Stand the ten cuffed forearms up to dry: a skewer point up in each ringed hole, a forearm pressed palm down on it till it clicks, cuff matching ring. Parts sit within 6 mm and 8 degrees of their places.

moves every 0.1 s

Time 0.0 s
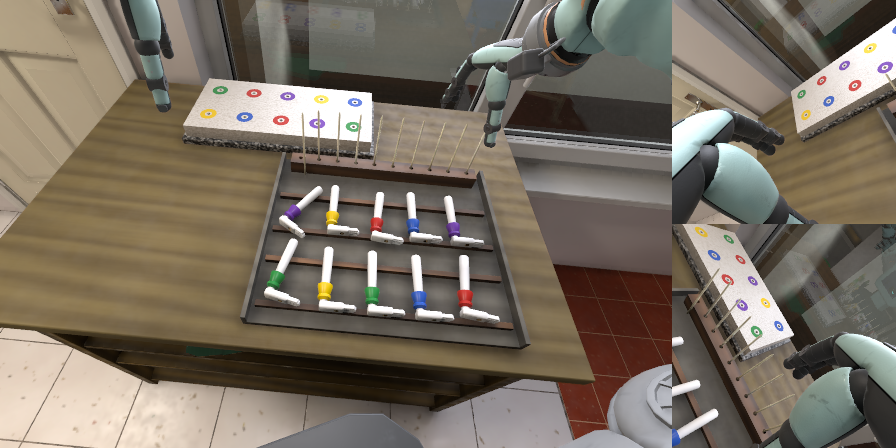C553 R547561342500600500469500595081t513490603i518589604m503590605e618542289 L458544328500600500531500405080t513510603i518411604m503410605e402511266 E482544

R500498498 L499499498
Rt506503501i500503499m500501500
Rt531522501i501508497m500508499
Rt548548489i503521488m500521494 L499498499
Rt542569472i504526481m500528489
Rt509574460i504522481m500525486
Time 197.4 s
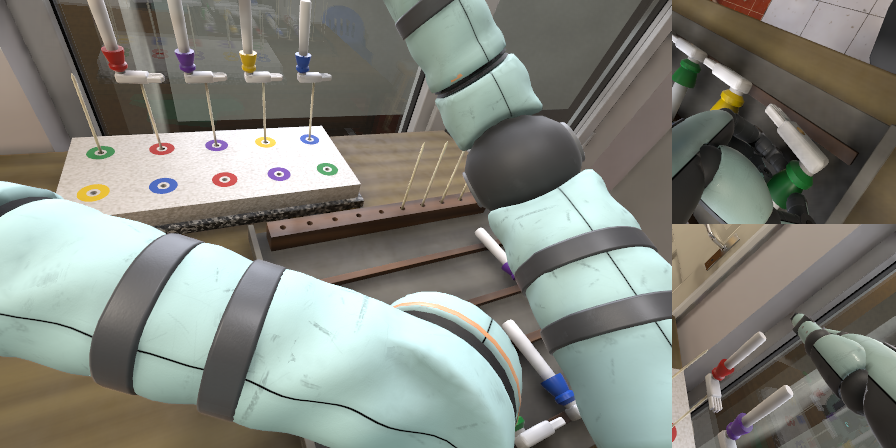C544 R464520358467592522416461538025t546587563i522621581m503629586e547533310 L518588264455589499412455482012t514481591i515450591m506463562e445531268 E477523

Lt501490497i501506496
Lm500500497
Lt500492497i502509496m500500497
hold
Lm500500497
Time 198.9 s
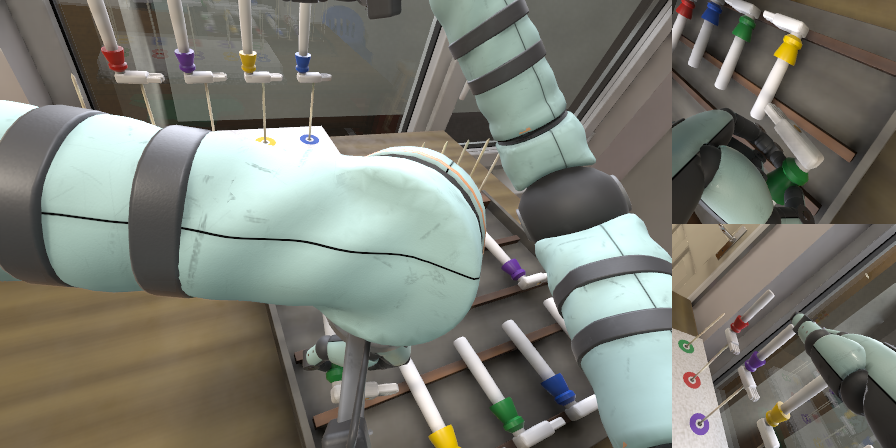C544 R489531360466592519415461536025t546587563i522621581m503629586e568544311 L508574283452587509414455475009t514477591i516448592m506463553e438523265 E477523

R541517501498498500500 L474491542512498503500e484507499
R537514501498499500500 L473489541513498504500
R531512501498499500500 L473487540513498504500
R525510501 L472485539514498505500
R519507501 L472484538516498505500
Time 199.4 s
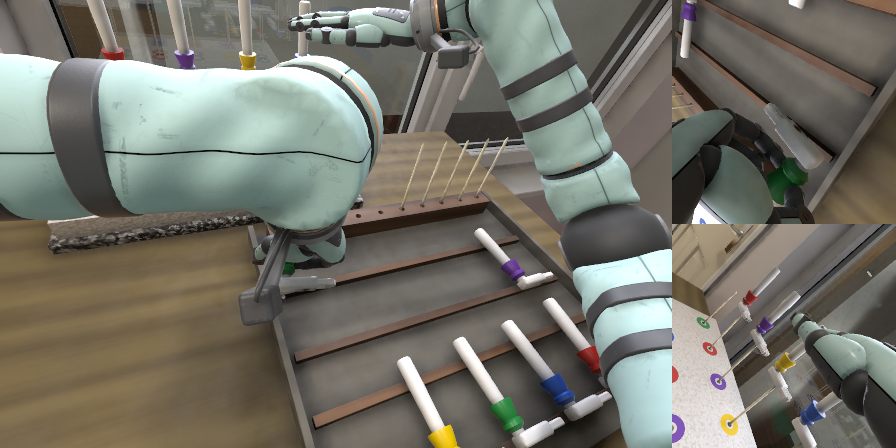C543 R507539362465592516415461536025t546587563i522621581m503629586e583551307 L493568307445579527419456461009t514477591i516448592m506463553e430524264 E477523

R510503499 L473481537517498505500
R502500498499500500500 L473479535518498505500
R499498498 L476478533518498505500
L478477532518498505500
L481477531518498506500
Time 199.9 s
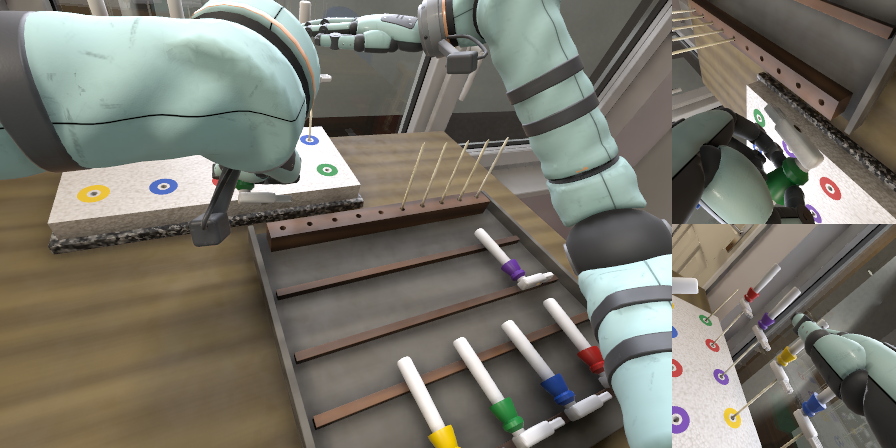C543 R509540362464592515415462536025t546587563i522621581m503629586e585552306 L479556327436561547425464445009t514477591i516448592m506463553e425524262 E477523

L483478530518498506500
L485479530519498505500
L487481530519498505500
L488482529518498505500
L489483529518498505500
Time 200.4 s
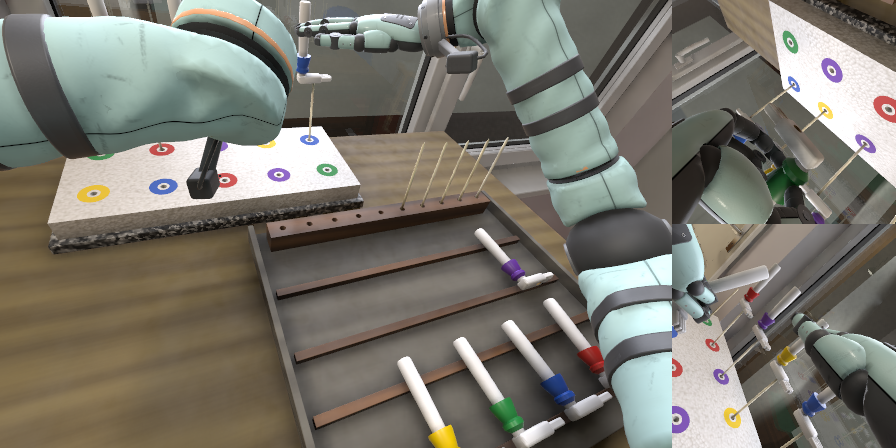C543 R509540362465592515415462536025t546587563i522621581m503629586e585552306 L471545345429536560430477432009t514477591i516448592m506463553e425525263 E477523

L490485529518498506500
L491487529518498506500
L491488528519498505500
L491489526518499505500
L491491523516499505500
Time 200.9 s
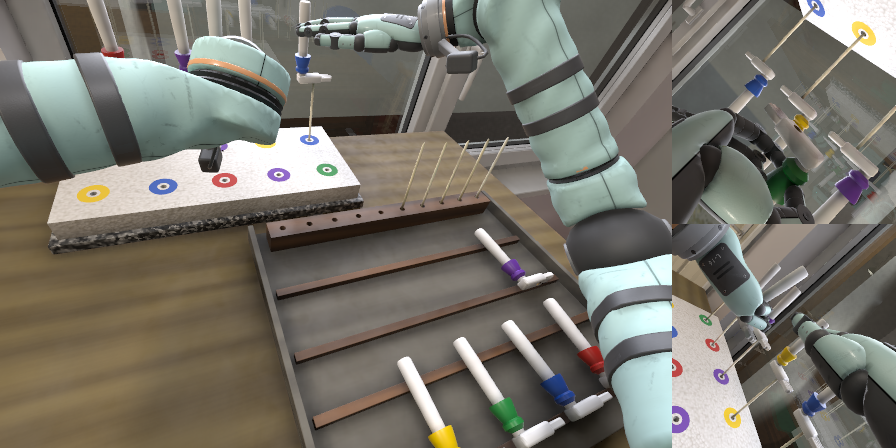C543 R508540362465592515415462536025t546587563i522621581m503629586e585551306 L465538362424508564435494424009t514477591i516448592m506463553e429530265 E477523

L492492518513499504500
L497495509508500502500
hold
L500498498
hold
B500501500
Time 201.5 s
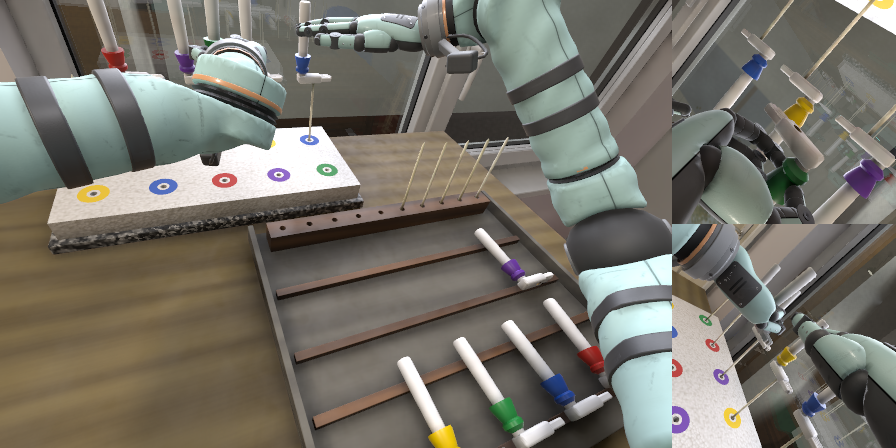C543 R508540362465592515415462536025t546587563i522621581m503629586e585551306 L464536366423500564436500423009t514477591i516448592m506463553e431532266 E477523

B500508500
B500520500
B500534499
B501546499
B501554500
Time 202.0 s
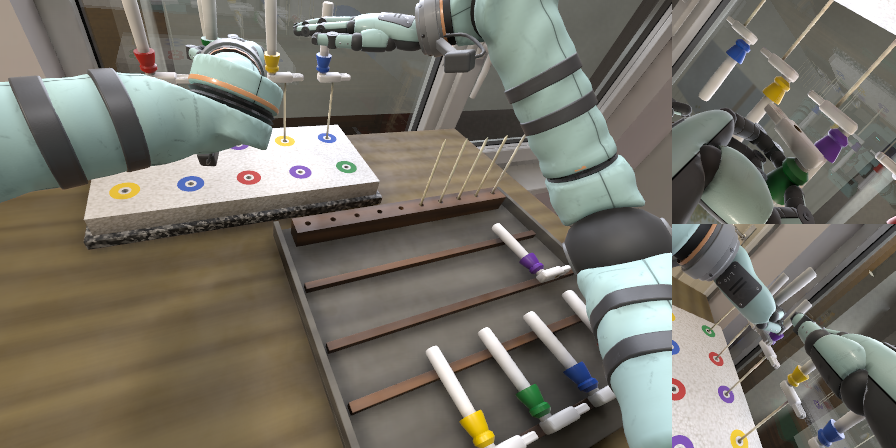C544 R508540361464592515415461536025t546587563i522621581m503629586e580551305 L463536365423500564436499423009t514477591i516448592m506463553e426532264 E477523

B501558500
B500558499
B500554499
B501547500
B501536500
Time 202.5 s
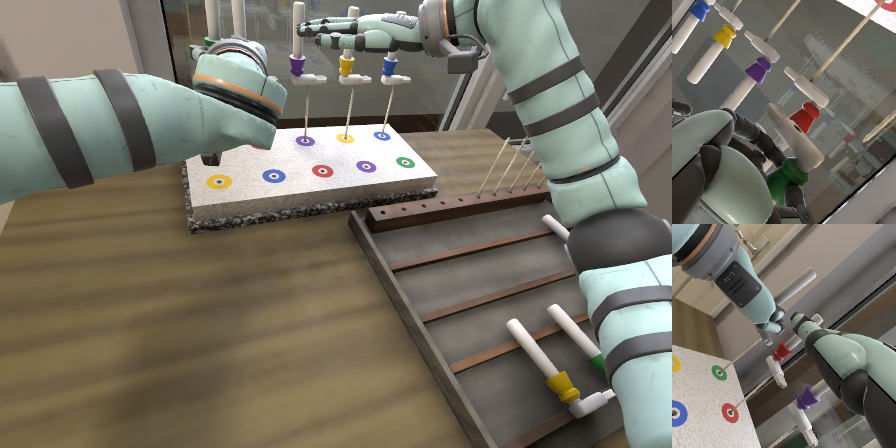C543 R509540362465592515415462536025t546587563i522621581m503629586e586552307 L464536366423500564436500423009t514477591i516448592m506463553e432532267 E477523

B500524500
hold
hold
hold
hold
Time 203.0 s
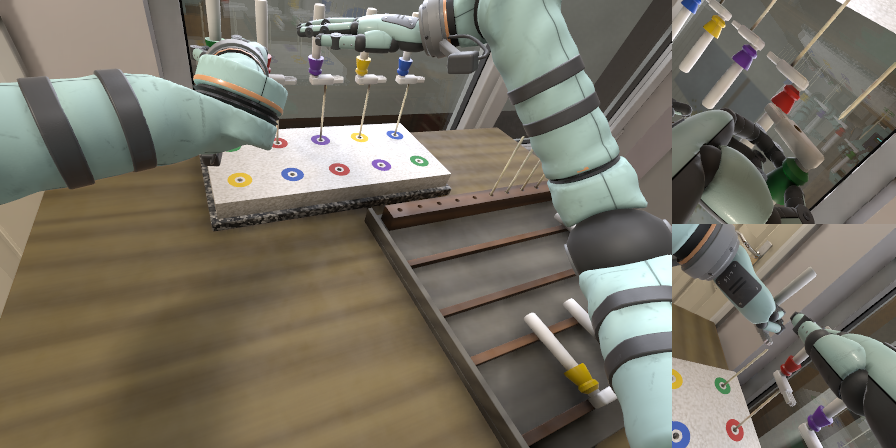C544 R509540362464592515415461536025t546587563i522621581m503629586e584552306 L464536366423500564436499423009t514477591i516448592m506463553e431532266 E477523

hold
hold
hold
hold
E498499
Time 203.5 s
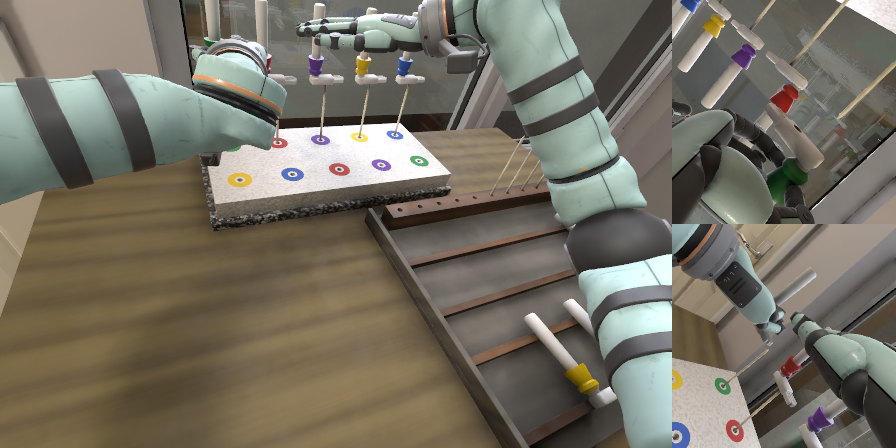C543 R509540362464592515415462536025t546587563i522621581m503629586e585552306 L464536366423500564436500423009t514477591i516448592m506463553e431532266 E477523

E481495
E454489
R499498498 E428482
E418480
E431483
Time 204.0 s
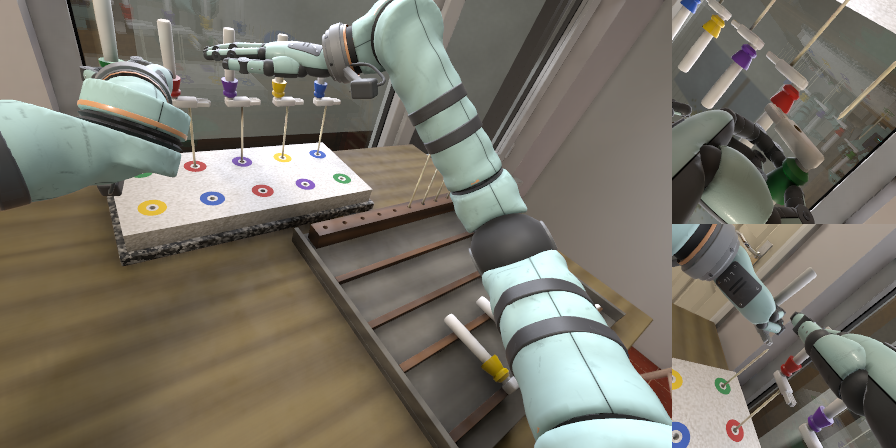C537 R476543359462592506409462514025t546587563i522621581m503629586e563554323 L431539352410500544456500410009t514477591i516448592m506463553e424535248 E463519

hold
hold
hold
hold
hold
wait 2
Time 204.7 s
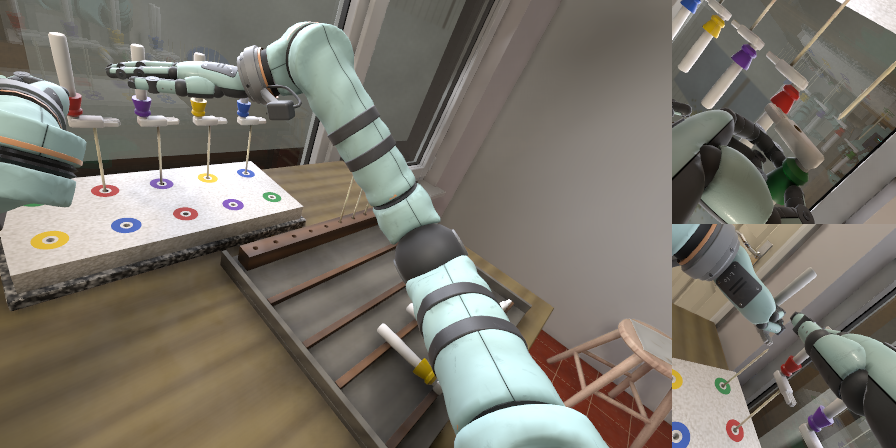C532 R457544354462592500408462501025t546587563i522621581m503629586e549556331 L414541341405500531469500405009t514477591i516448592m506463553e422536237 E454517

R491489499501505500500 L491492505
R480478499503510500500 L482485512
R473468500504513500500 L478482515
R470463501505516501500 L478484515501500500500t501495498i501510494
R464465500506518501500 L485495510
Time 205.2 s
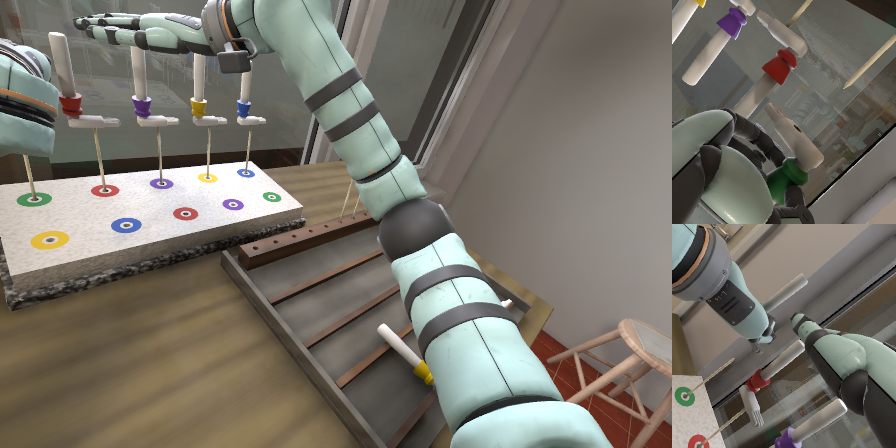C532 R446533356463592512409461517025t546587563i522621581m503629586e538546330 L405535348405500530470500405009t514477591i516448592m506463553e427534240 E454517

R457471498506518501500 L493508503
R452477496506518501500 L497509500
R449482494506518501500
R449486493506518501500
R449490492506518501500
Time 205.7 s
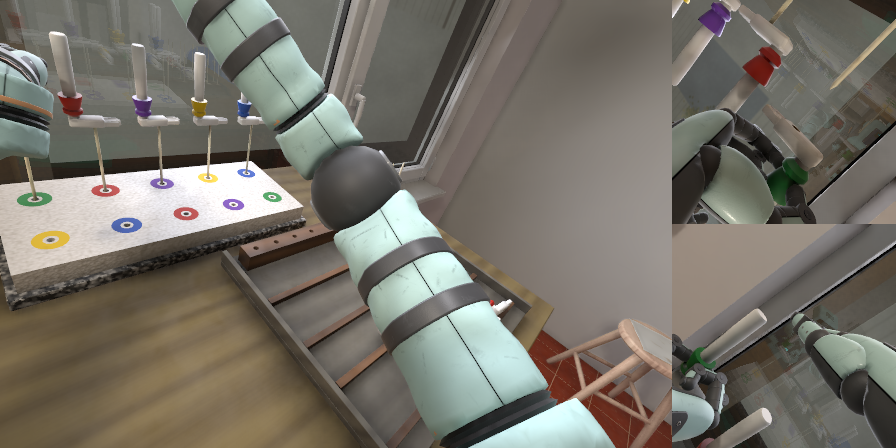C532 R421522355470590532420458543025t546587563i522621581m503629586e513533320 L404537350405500530470500405009t515477591i515448592m506463553e429536241 E454517

R453498491506517501500
R461506491505515501500 L500498497
R477514493504511501500
R492517495504507501500
R499512498502504500500
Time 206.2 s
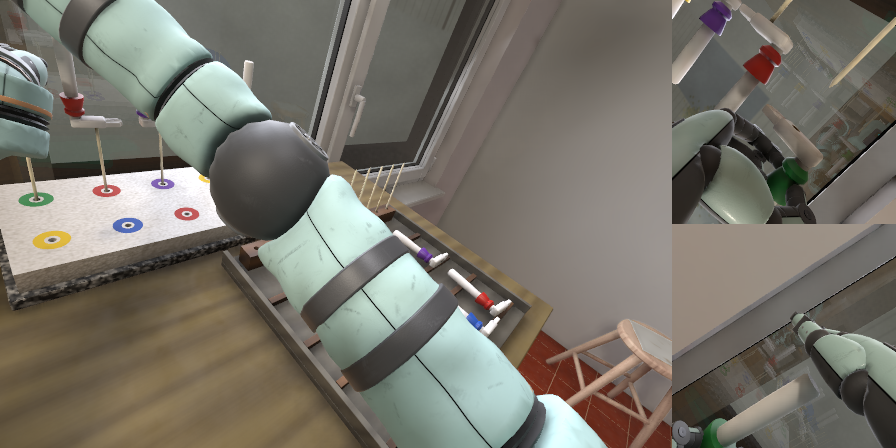C532 R404526353478587545432454557025t546587563i522621581m503629586e496529305 L404537350405500530470500405009t515477591i515448592m506463553e429536241 E454517

hold
hold
hold
hold
hold
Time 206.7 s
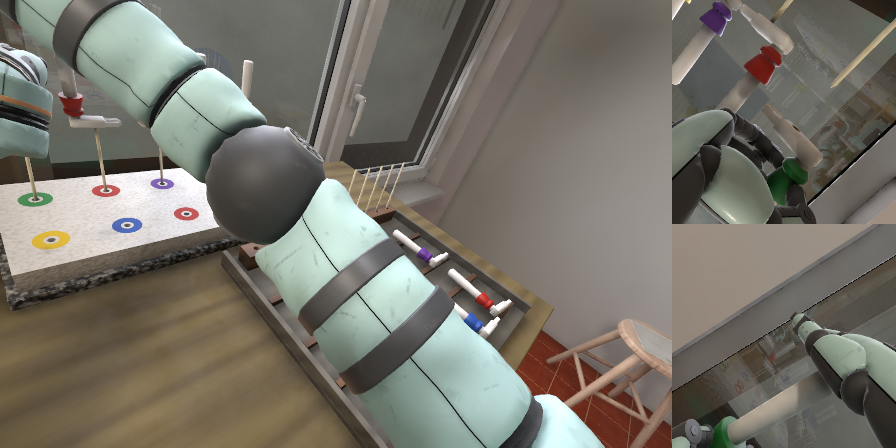C532 R403527353479587545433454558025t546587563i522621581m503629586e495530305 L404537350405500530470500405009t515477591i515448592m506463553e429536241 E454517

R502500499 L501499498t499495498
hold
R503499498
hold
hold
hold
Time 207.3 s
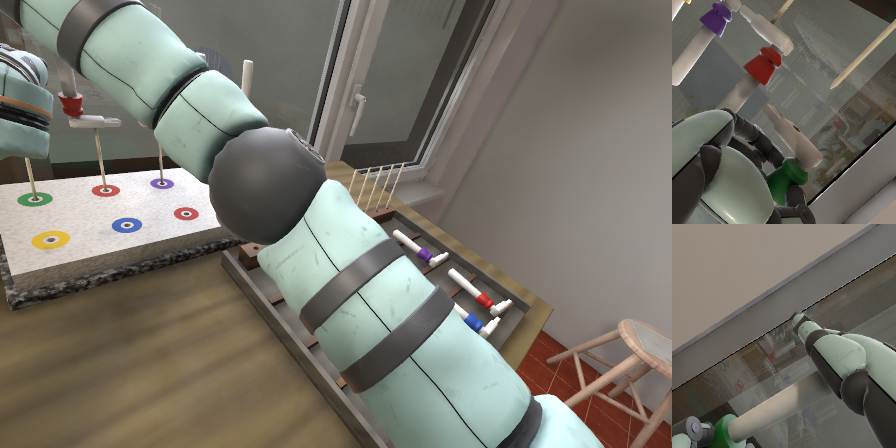C532 R404528353479587545433454558025t546587563i522621581m503629586e496530305 L404537350405500530470500405009t515477591i515448592m506463553e428536241 E454517

Re500497498
Re502491499
Re502488498
Re503487497
Re503485496 L501498497
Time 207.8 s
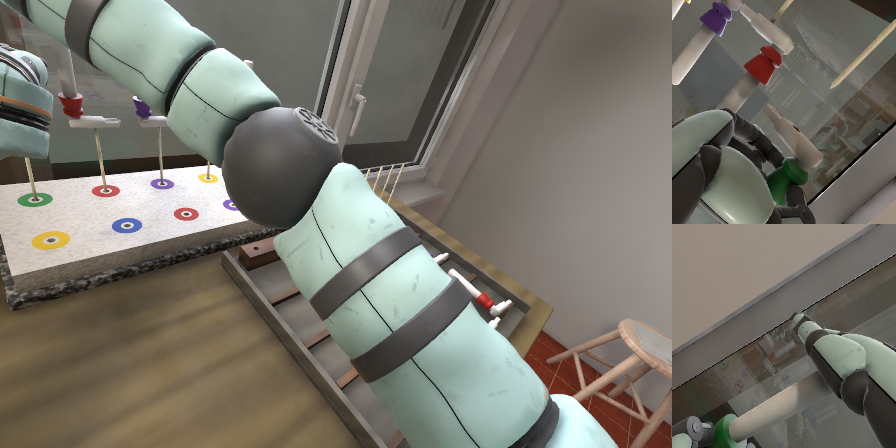C532 R404528353479587545433454558025t546587563i522621581m503629586e498525306 L404537350405500530470500405009t515477591i515448592m506463553e428536241 E454517

Re501487495
R501500499 L500500498499498500500
R500506501e497501497 L501503500498494499500
R499515503 L502509501497490499500
R499523504500500501500 L503518500497489499500
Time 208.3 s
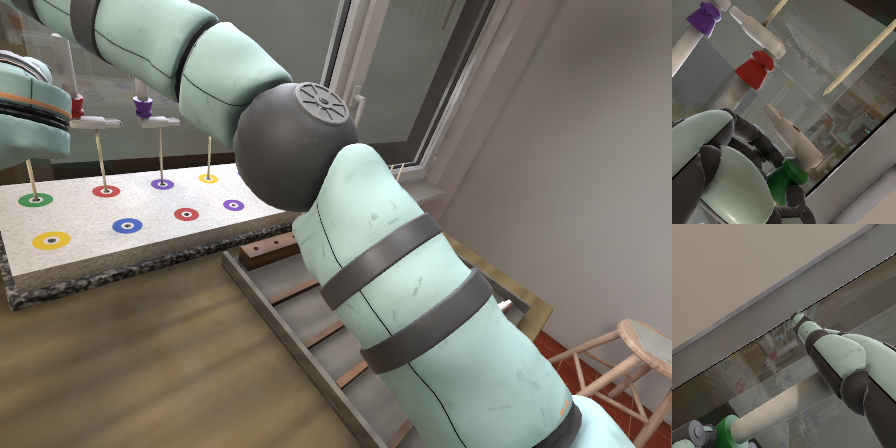C532 R403531354479587545433454558025t546587563i522621581m503629586e499522306 L403540350402502522478498403009t515477591i515448592m506463553e434538244 E454517

R499527503 L503521499497491498500
R500522502 L501515499498495499500t498495498
R500513499 L501508497
R500510497 L501505495
R500510498 L499503495
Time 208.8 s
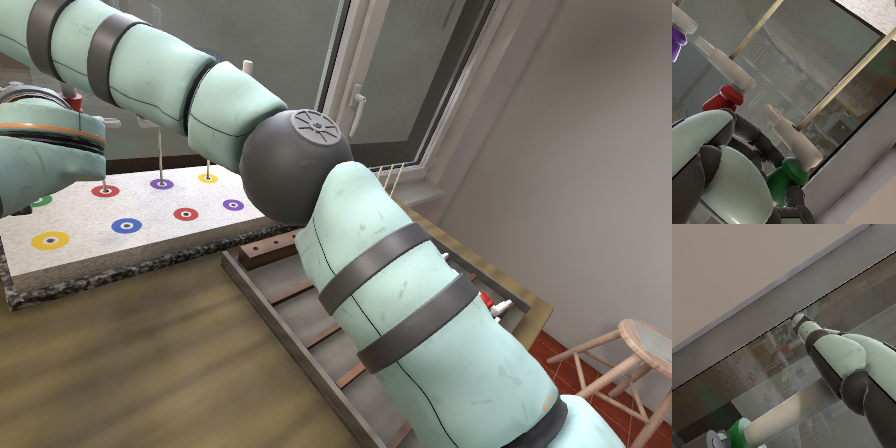C532 R402542356478587545433453558025t546587563i522621581m503629586e500527308 L404548350401503514486495401009t514477591i515448592m506463553e441543247 E454517

R499512499
R498515500 L499499497
R498517502 L497498497
R498519503e496507499
R498519505 L496499499
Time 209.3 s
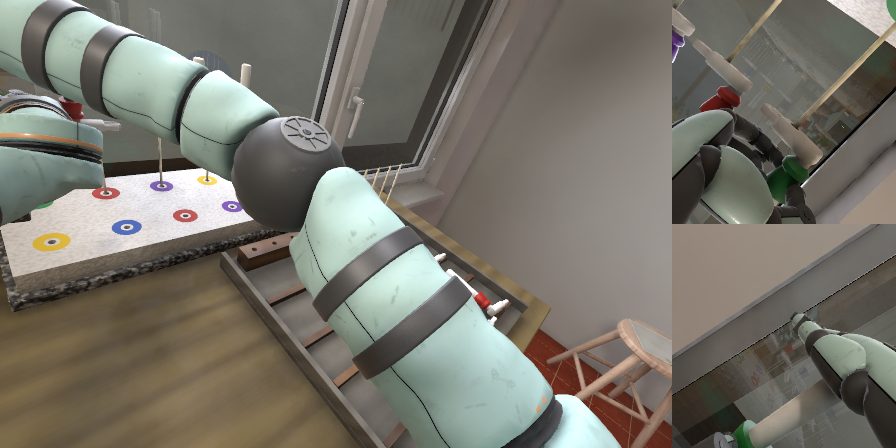C532 R400544355478587545433453558025t546587563i522621581m503629586e498528309 L403550351401503514486496401009t515477591i515448592m506463553e440544249 E454517

hold
hold
hold
R501507505
R503495502
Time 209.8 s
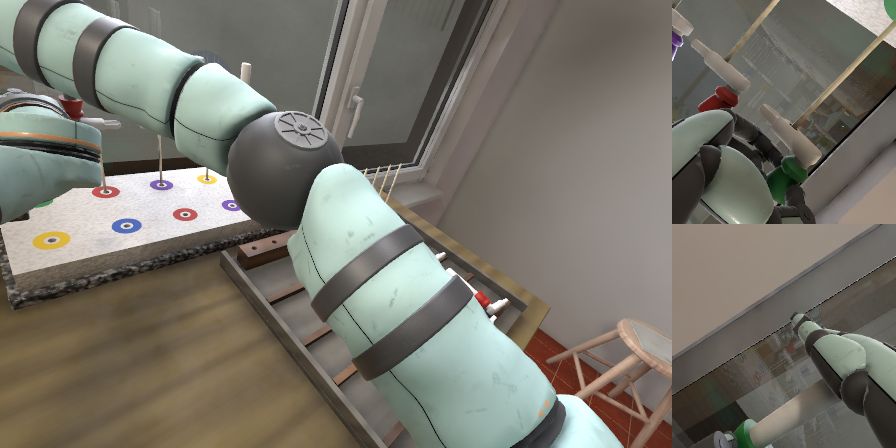C532 R401544355479587544433455559025t546587563i522621581m503629586e497527308 L402550351401503514486496401008t515476591i515448591m506463553e440544249 E454517

R506484498 L498498499500500499500
R509473493 L499498495501500498500
R508467492 L502497492502500498500
R505472494 L502498492
R502484497
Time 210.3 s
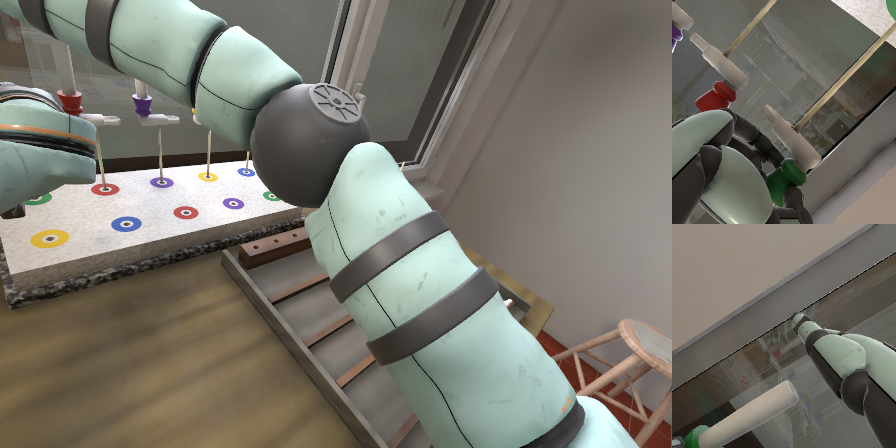C532 R404531353479587545433453558025t546587563i522621581m503629586e502521307 L403549349401505514486498401008t513477591i515448591m506463553e437543246 E454517

R501495499
R501499499 L500500497
hold
hold
hold
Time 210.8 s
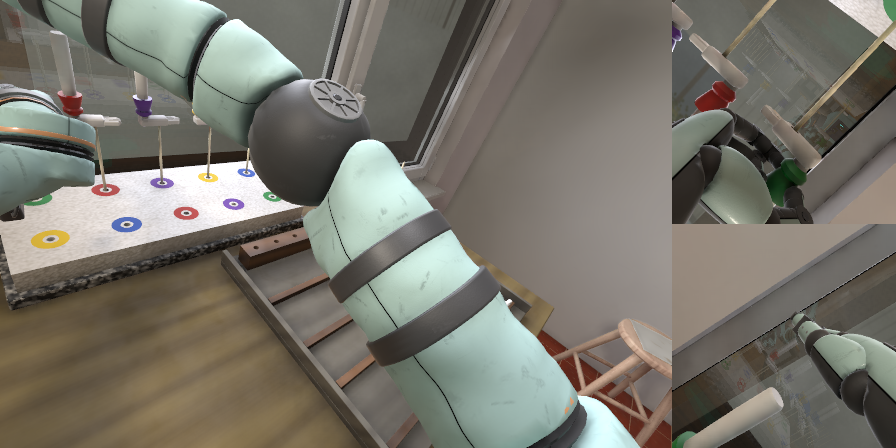C532 R404530353478587545433453558025t546587563i522621581m503629586e501520307 L403549348401505514486497401008t514477591i515448591m506463553e437543246 E454517

hold
L500500497
R500500498
hold
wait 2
L500499497501506500500e489497495
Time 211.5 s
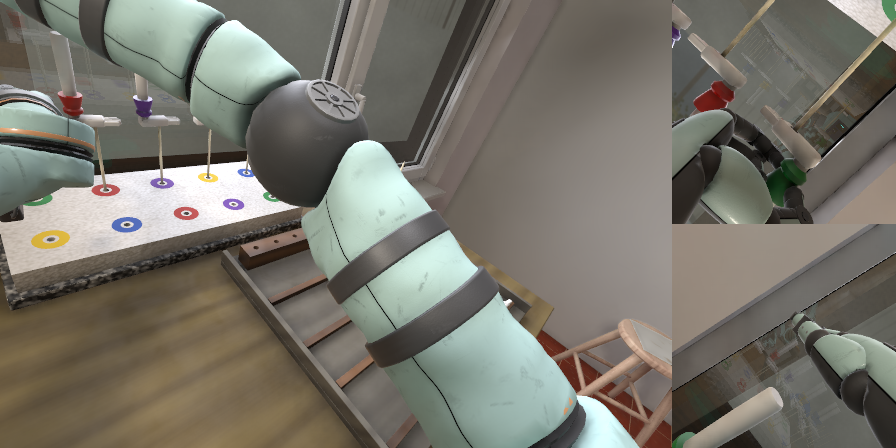C532 R404531353478587545433453558025t546587563i522621581m503629586e501520306 L403550348401505514486497401009t514477591i515448591m506463553e437543246 E454517

L499499497501511500500
L499500497500508500500
hold
hold
hold
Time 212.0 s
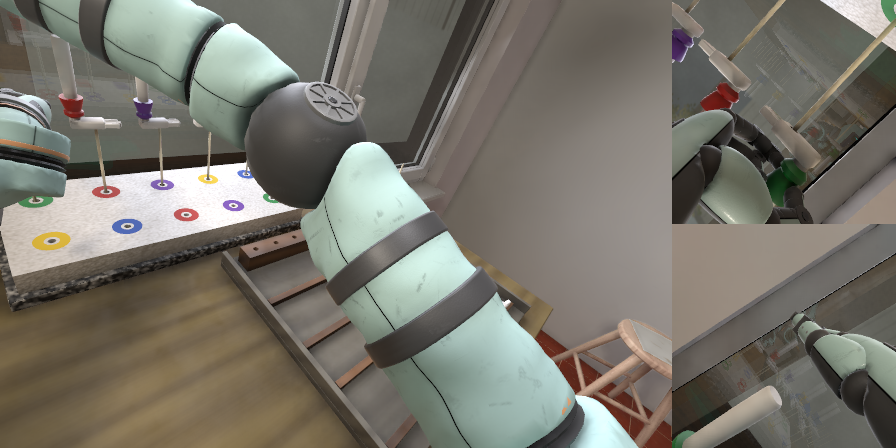C532 R404531353478587545433453558025t546587563i522621581m503629586e501521307 L402550349403505524476498403009t514477591i515448591m506463553e430542243 E454517

R504500487499495500500 L499499497t500497498i501505498
R507502474498489499500 Lt501500500i500501500
R510503467497486499500 L500499496t500501500i500499500
R511503463496484499500e521497515 Lt499502500i500499500
R511503461496483499500 L500498496t499503500i500498499
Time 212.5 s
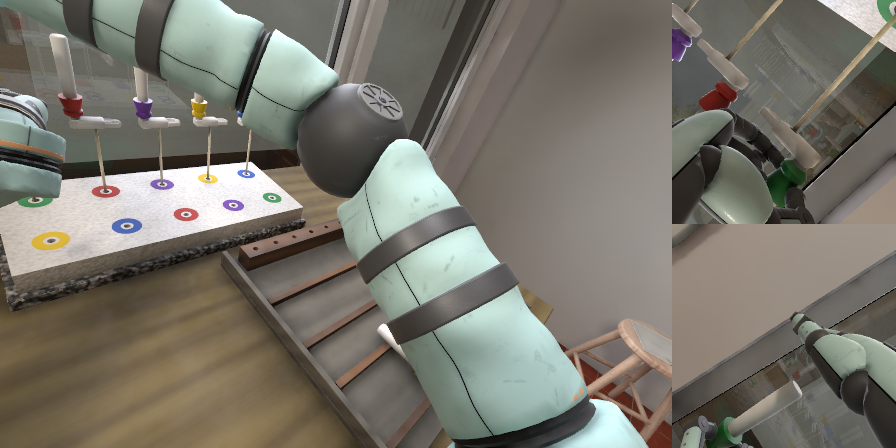C532 R406533342472588538424455547025t546587563i522621581m503629586e511519314 L402550348403505524476498403010t514478591i515446592m506463553e428542242 E454517

R511504460495483499500 L500498495t499503499i500498499
R511504460495483499500 L506498496t499506499i499493499m500501503
R510503460496483499500 L514499496t500503500i499494500m500500505
R510503462496484499500 L521498493t501501500m500500505
R509503465496485499500 L525499490500501500500m500500505
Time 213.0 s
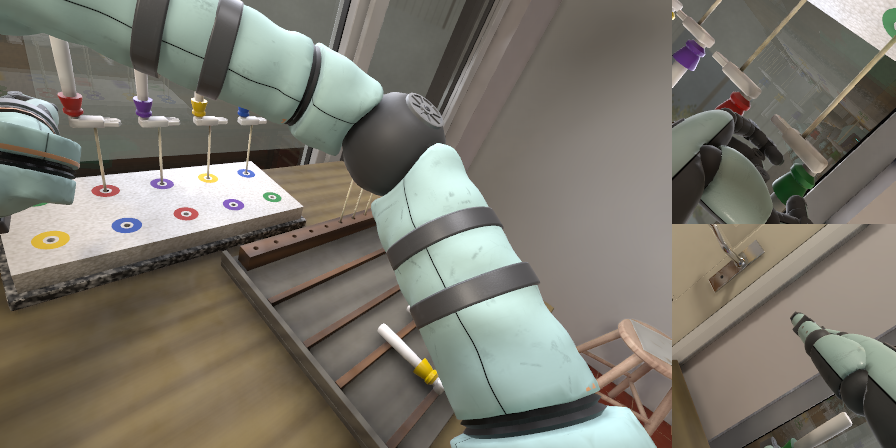C532 R412536318464591520411459522025t546587563i522621581m503629586e520520319 L407550346403505524476498403019t513483591i514439591m506463557e427541241 E454517

R507503471496488499500 L531501487498507497500m500500505
R505502478497491499500 L535504485496513495500e484495490
R503500487499494500500 L536509485495515494500
L537512487495516493500
L536516489495517493500
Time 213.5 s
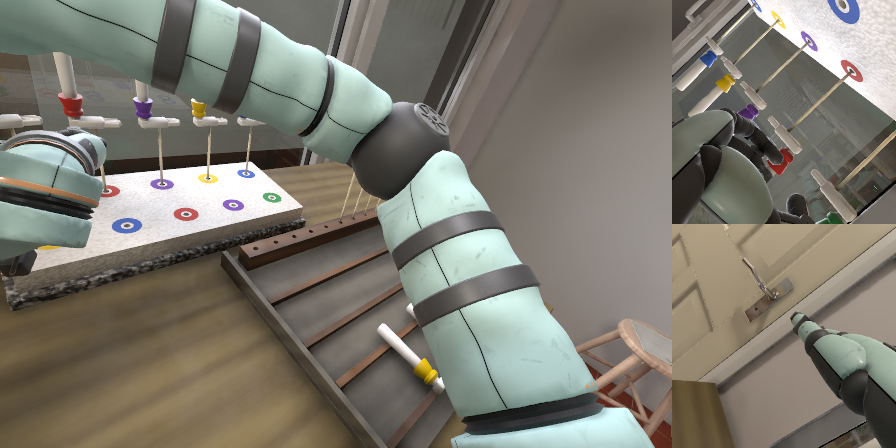C532 R414537309462592512409460510025t546587563i522621581m503629586e522521321 L427554340412515544454495411019t514483590i514439591m506463562e420540236 E454517

R500499499 L534517491495517494500
L534519491494516494500
L534520491494516493500e495503496
L534520492495517493500
L533519492495517493500
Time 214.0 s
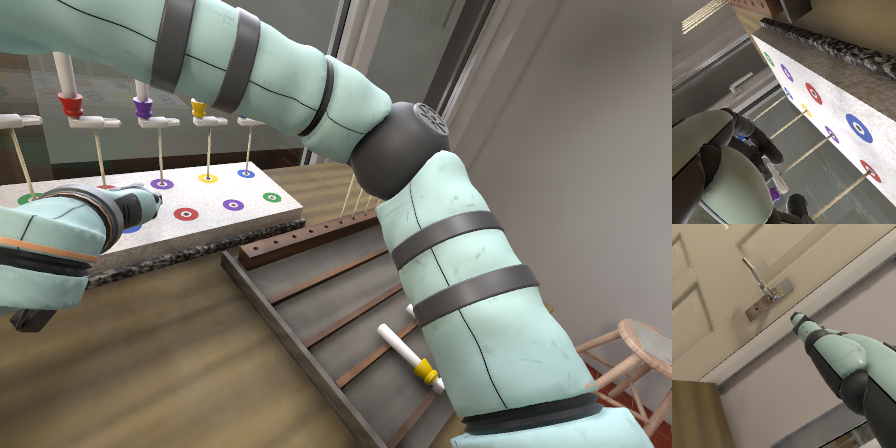C532 R414537309462592512409461510025t546587563i522621581m503629586e522521321 L446566337432530567428494430019t514483590i514439591m506463562e416542233 E454517

L533520492494517493500
L533520492494517494500
L532519492495516494500
L530517492496515494500
L525513494496513495500
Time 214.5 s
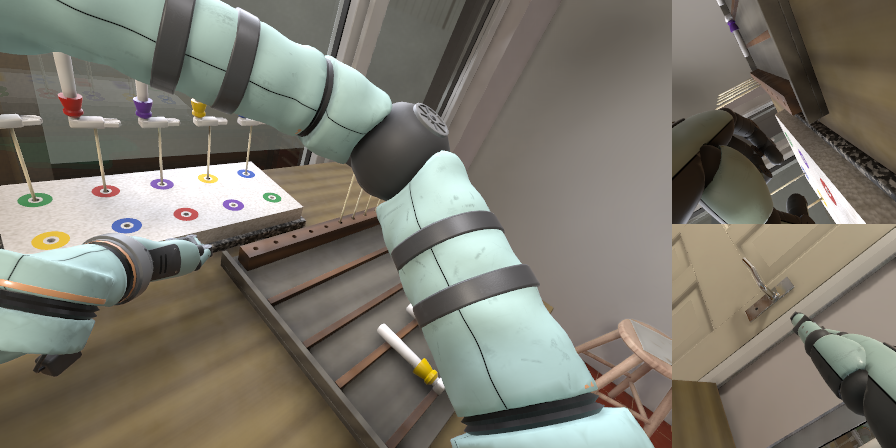C532 R414537309462592512409461510025t546587563i522621581m503629586e522521321 L465578333459544580410498456019t514483590i514439591m506463562e415546233 E454517

L519510495497510496500
L511505496498505498500
hold
L501498499
hold
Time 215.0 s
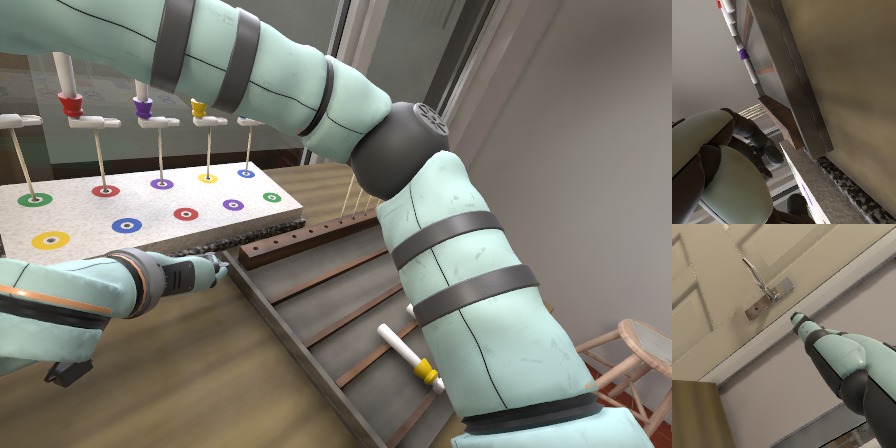C532 R414537309462592512409461510025t546587563i522621581m503629586e522521321 L470581332468548582407499464019t514483590i514439591m506463562e416546234 E454517

hold
hold
L500498499
R500498499 L500498500
hold
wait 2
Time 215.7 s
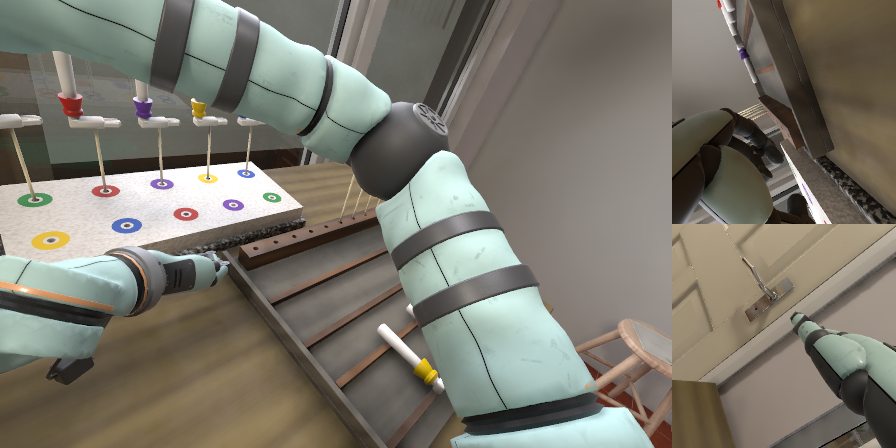C532 R414537309462592512409461510025t546587563i522621581m503629586e522521321 L470581333468548582407499464019t514483590i514439591m506463562e416545234 E454517

B500497500
B500489500
B500478500
R504498502499500500500 B500467501
B500457501
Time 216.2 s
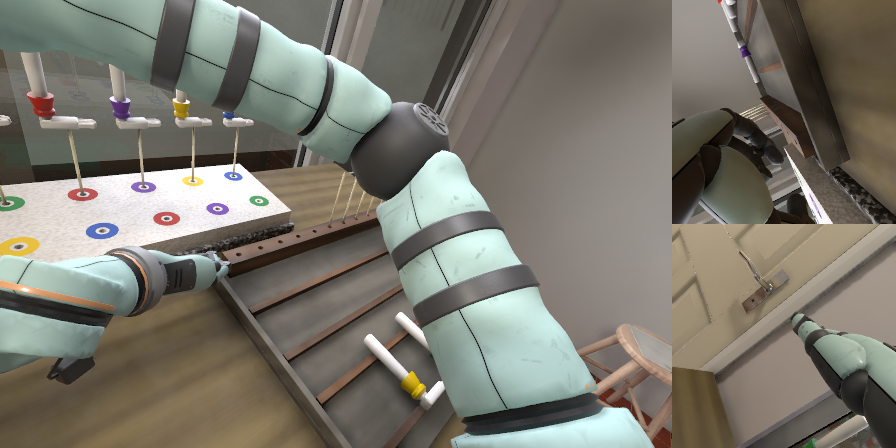C532 R414537309462592511408461510025t546587563i522621581m503629586e521522320 L471581333468548582407500464019t514483590i514439591m506463562e416545233 E454517

L503499501500500500500 B499449500
B499442500
B499438500
B500436500
R501499499 B500436500
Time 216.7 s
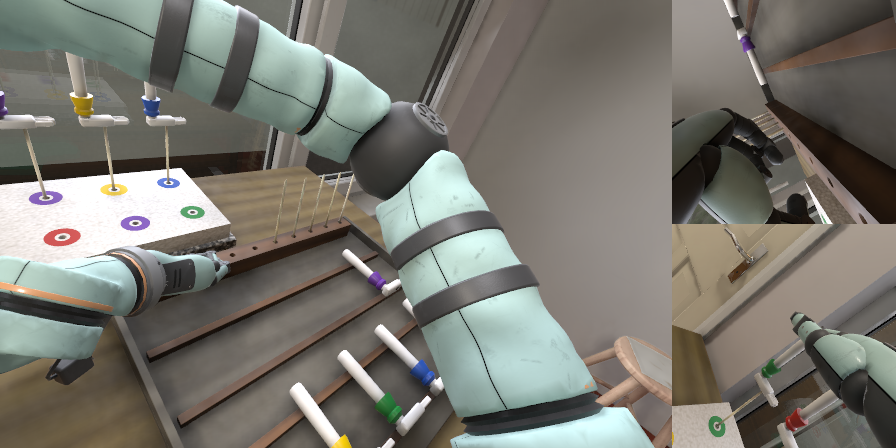C532 R414537309462592511409461510025t546587563i522621581m503629586e519521318 L470581333468548582407500464019t514483590i514439591m506463562e413546231 E454517

B499439501
B499443501
B500449500
B500457500
B500467500
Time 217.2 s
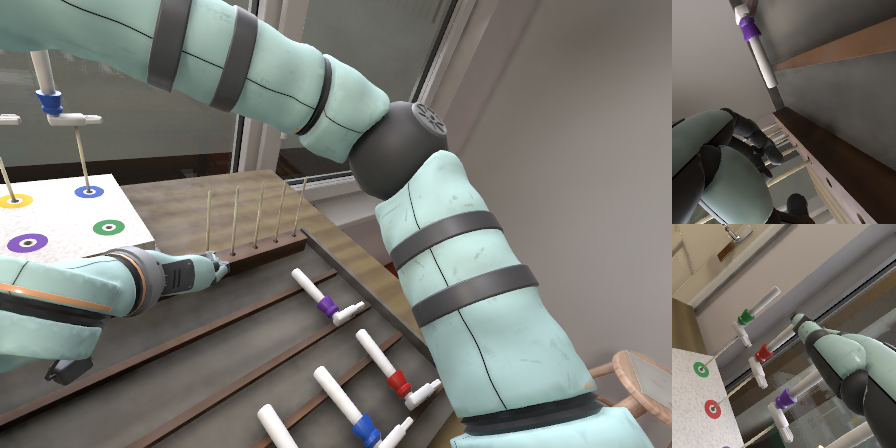C532 R414537309462592511409461511025t546587563i522621581m503629586e519521318 L470581332468548582407500464019t514483590i514439591m506463562e414546232 E454517

B500478500
B500490500
hold
hold
hold
